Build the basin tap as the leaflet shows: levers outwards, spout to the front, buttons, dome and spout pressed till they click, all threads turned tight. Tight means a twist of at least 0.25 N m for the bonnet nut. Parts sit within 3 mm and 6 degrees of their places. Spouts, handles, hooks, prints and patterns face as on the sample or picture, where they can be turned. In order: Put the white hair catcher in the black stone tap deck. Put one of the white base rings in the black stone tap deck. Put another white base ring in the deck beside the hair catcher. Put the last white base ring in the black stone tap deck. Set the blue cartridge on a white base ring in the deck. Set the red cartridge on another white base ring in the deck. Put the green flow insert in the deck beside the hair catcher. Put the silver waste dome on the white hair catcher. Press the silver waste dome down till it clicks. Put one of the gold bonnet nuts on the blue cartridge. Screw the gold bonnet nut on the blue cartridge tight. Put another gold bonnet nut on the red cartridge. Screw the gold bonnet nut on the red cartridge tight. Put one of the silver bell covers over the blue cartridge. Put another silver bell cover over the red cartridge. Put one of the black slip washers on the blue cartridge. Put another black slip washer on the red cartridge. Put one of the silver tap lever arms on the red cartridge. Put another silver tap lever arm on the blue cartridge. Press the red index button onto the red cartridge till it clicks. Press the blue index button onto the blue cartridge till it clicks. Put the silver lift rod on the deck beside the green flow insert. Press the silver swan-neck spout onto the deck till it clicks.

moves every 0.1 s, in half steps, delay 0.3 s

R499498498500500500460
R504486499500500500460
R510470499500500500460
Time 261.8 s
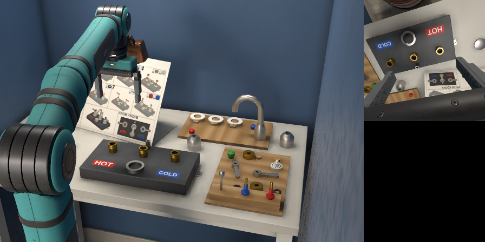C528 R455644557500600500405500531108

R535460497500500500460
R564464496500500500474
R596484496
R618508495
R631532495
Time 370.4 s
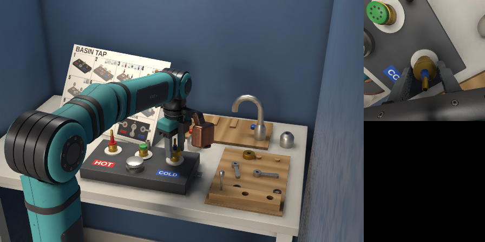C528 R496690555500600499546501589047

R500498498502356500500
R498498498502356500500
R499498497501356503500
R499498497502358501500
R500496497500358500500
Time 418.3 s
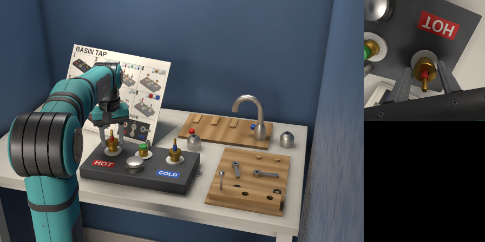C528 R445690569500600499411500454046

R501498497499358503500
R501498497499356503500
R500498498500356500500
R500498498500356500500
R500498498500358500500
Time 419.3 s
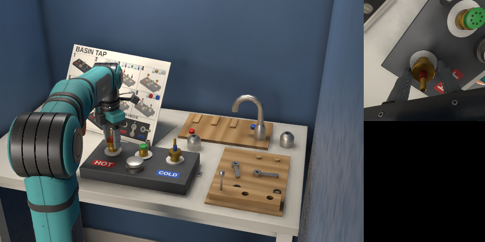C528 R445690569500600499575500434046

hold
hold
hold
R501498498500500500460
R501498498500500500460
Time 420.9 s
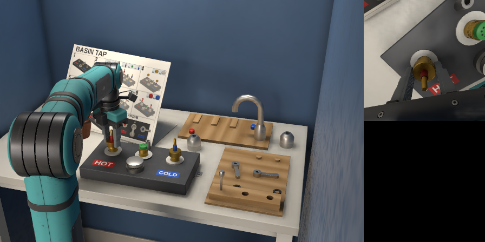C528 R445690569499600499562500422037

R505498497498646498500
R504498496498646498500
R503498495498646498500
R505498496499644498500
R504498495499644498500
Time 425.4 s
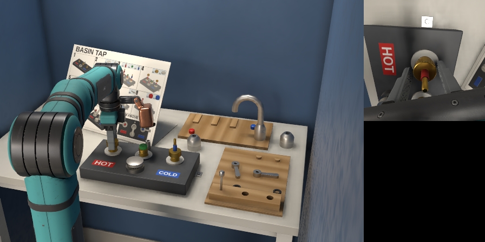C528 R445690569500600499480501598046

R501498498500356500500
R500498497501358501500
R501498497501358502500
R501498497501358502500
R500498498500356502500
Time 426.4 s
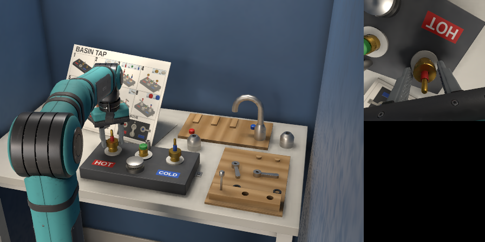C528 R445690569500600499416500446046

R500498497501356502500
R499496498501356502500
R500498498498356500500
R500498498500356500500
R500498498500358500500
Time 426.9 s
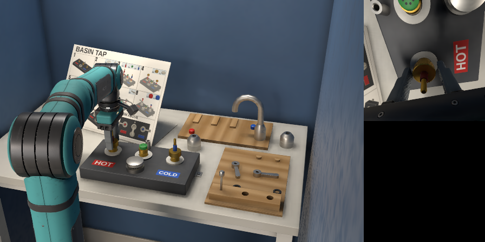C528 R445690569500600500507500400046

R501498498500358500500
R501498498500358500500
R501498499500380500500
R500498497498420501500
hold
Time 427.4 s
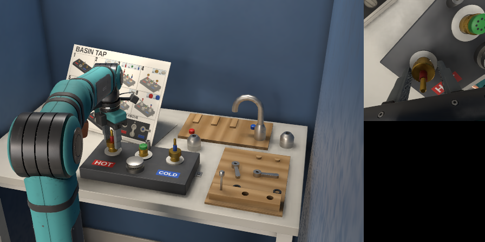C528 R446690569500600500581500441046

R499498498
hold
hold
R499496498502500499460
R499496498502500499460
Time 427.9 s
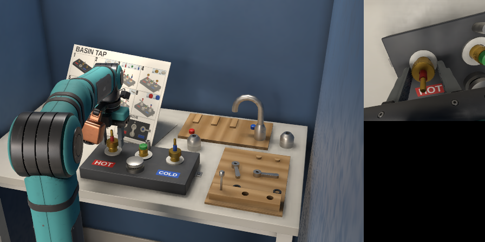C528 R446690569500600499596500473046

R499496498500500500460
R503496497500500500490
R503496497500508500490
R503496497500544500490
R503496497499586498500
R503498497499620498500
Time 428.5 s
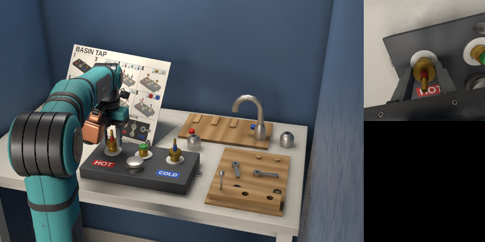C528 R445690569500600499596500471037

R503498496499638498500
R503498498499644498500
R503498497499644499500
R504498498499644497500
R503498497499644497500
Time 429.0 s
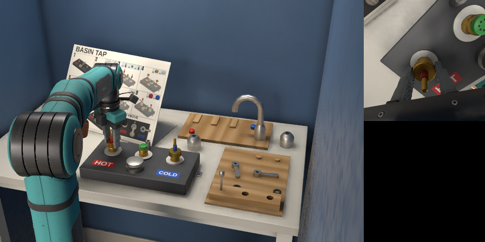C528 R445690570499600500546500411037

R503498496498646498500
R504498496498646498500
R503498495498646498500
R505498496497644499500
R504498495499644498500
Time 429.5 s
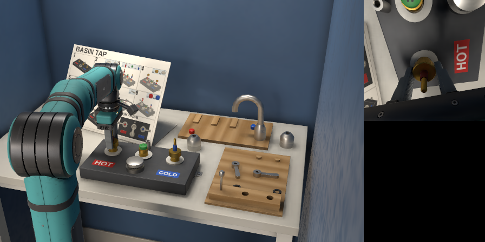C528 R445690570500600500453500412037

R503498494499644499500
R503498495498646499500
R502498494498646499500
R503498495498646500500
R502498494498644500500
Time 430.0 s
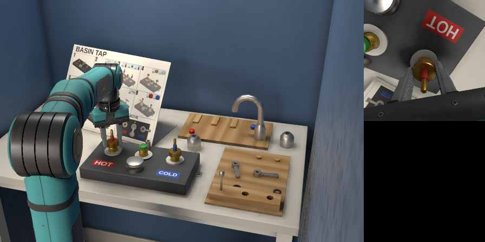C528 R445690570500600500401500489037

R503498495500644500500
R502498495499644498500
R502498496499644498500
R501498496499646499500
R501498496498646499500
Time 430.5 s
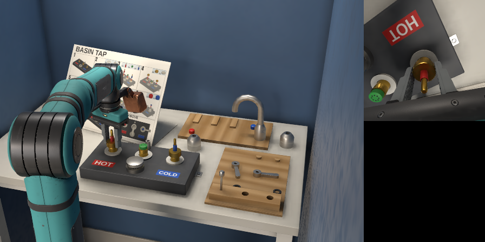C528 R445690570500600500435500576037

R502498496498646499500
R501498496498644500500
R502498496498644500500
R501498496498642500500
R501498497497644499500
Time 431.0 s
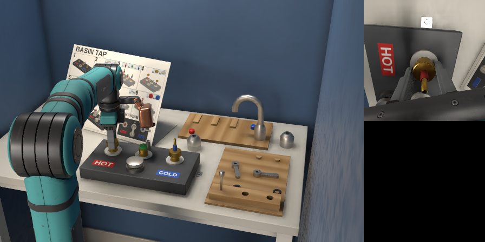C528 R445691570500600500518500598037

R502498496497644499500
R502498496497636500500
R502498497500600500500
R502498496500558500500
hold
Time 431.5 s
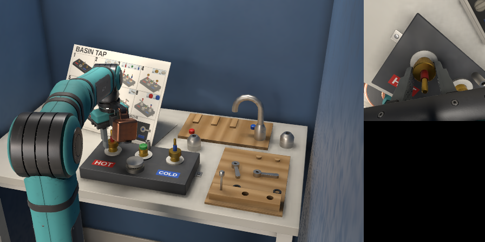C528 R445691569500600500591500541037

hold
hold
hold
R503498496500498500510
R503498496500498500509
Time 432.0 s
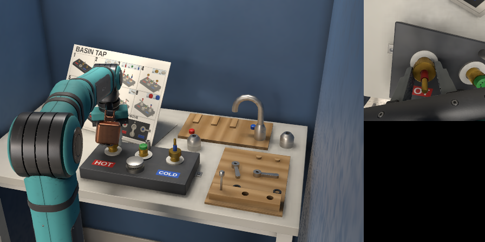C528 R445691569500600500599500517037

hold
hold
R500496498500478500500
R500496498500436500500
R500496498500396500500
R500498500499370502500
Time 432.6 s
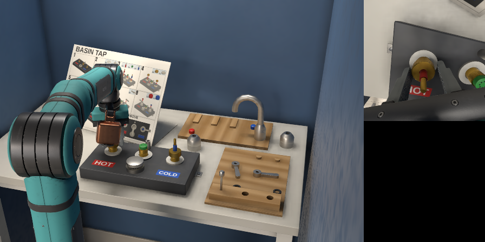C528 R446691569500600500598500519046

R500498500499360502500
R498498499500358500500
R500498497500356500500
R501498497500356500500
R501498497501356502500
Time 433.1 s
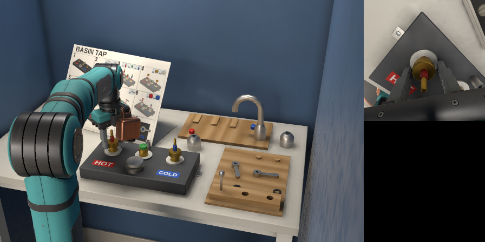C528 R446691570500600499555501584046

R500498498500356502500
R500498498502358502500
R500498498502358500500
R501498498502358501500
R499498497502356501500
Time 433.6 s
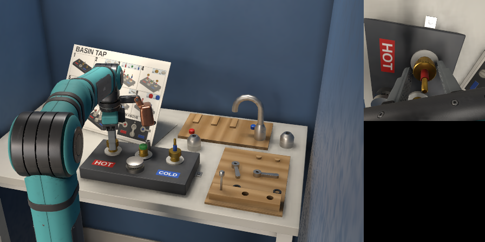C528 R445691569500600499461501592046

R500496497501356501500
R501496497501356502500
R501496497501358502500
R500498498500358502500
R500498498500358500500
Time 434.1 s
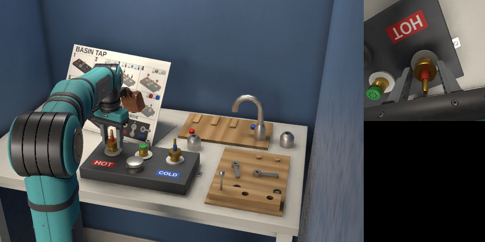C528 R445690569500600500402500520046

R500498498500356500500
R501498498500356500500
R501498498499356502500
R501498499500356503500
R501498497499358503500
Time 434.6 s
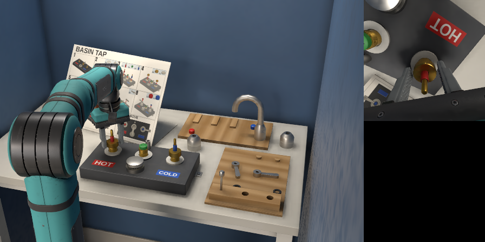C528 R445690569500600499422500438046

R499498498501358502500
R500498498500358500500
R500498498500356500500
R500498498500356500500
R501498498499356502500
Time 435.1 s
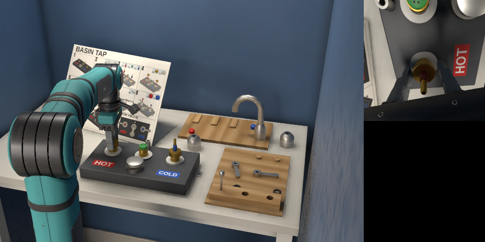C528 R445691569500600500507500400046

R501498498499358502500
R501498499500380500500
R499498498500422500500
R499496498
hold
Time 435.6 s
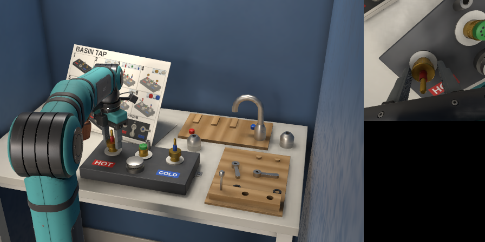C528 R446691569500600499586500449046

hold
hold
R501498498500500500460
R501498498500500500460
R501498498500500500461
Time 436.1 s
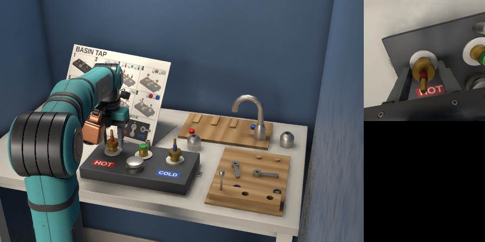C528 R445690569500600499596500472046

hold
R503498497500506500500
R503498497500544500500
R503498497499588498500
R503498497499624498500
R503498496499640498500
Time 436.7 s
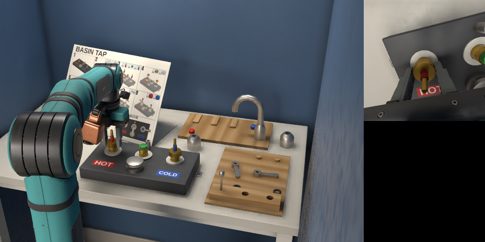C528 R445690569500600499595500468037

R503498498499646498500
R503498497499648499500
R504498498499648497500
R503498497499648497500
R505498497498648498500
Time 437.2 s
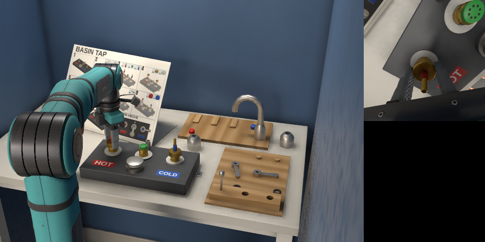C528 R445690570499600500535500406037

R504498496498648498500
R503498495498648499500
R505498496497648499500
R504498495497648500500
R504498496499648499500
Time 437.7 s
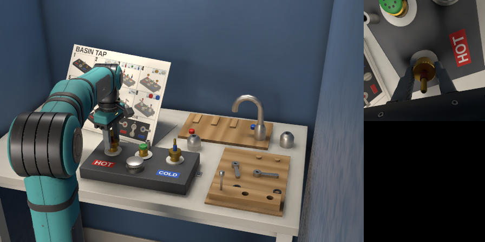C528 R445691570500600500433500425037

R503498495498648499500
R502498494498648499500
R503498494498648500500
R502498494500648500500
R503498495500648498500
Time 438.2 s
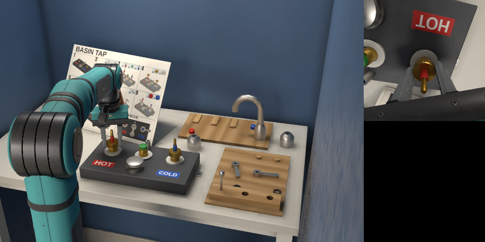C528 R445691570500600500401500515037

R502498495499648498500
R502498496499648498500
R501498496499640499500
R502498497498604499500
R501498496500562500500
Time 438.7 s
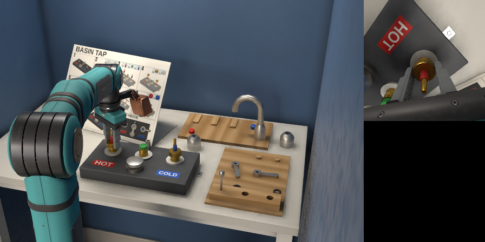C528 R445691570500600500449500586037

hold
hold
hold
hold
R502498496498504500510
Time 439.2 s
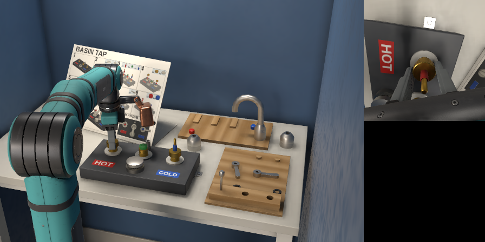C528 R445691570500600500492500600037

hold
hold
hold
R500486498
R500466498
R500438498
